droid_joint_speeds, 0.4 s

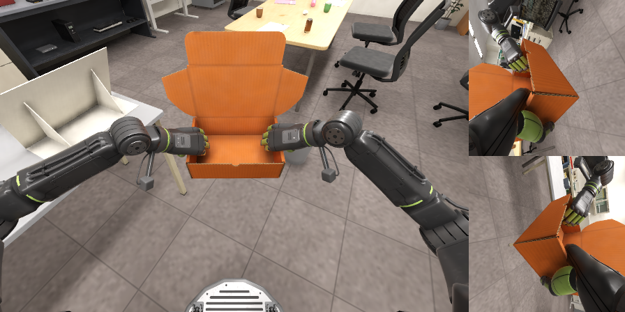R joints 41 42 -40 110 64 -63 -54, 515 -133 904, 56 -2 -83, 2 100 -1, 4, tips 14 41 123, 17 59 124, 4 60 123, -12 61 121, -28 61 109. L joints 53 50 -60 115 60 -52 -37, 500 119 904, 56 6 -83, -8 100 1, 3, tips 15 -37 123, 21 -55 125, 4 -56 124, -12 -58 121, -27 -63 109. Torso joints 399. Base. Head 0 50. Camera 100 -3 1363, 64 0 -77, 0 -100 0

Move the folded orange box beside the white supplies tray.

[0.00, -0.01, 0.00, -0.01, 0.00, 0.00, 0.00, 1.00, 0.000, 0.000, 0.000, 0.000, 0.000, 0.000, 0.000, 0.000, 0.000, 0.000, 0.000, 0.000, 0.000, 0.000, 0.000, 0.00, 0.00, 0.00, -0.01, 0.01, 0.00, -0.01, 1.00, 0.000, 0.000, 0.000, 0.001, 0.003, -0.002, 0.000, 0.000, 0.000, 0.000, 0.000, 0.000, 0.000, 0.000, 0.000, 0.000, -0.016, -0.060, -0.174, 0.00, 0.00]
